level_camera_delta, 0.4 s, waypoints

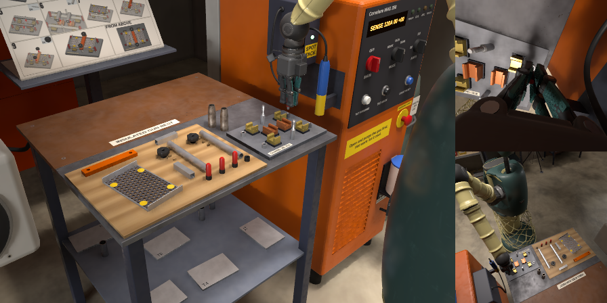R 193 569 1272, -1 100 -1, 77 1 64, 7. Camera 646, 0 52 86, 100 1 0

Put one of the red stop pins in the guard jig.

R501510499500500500493
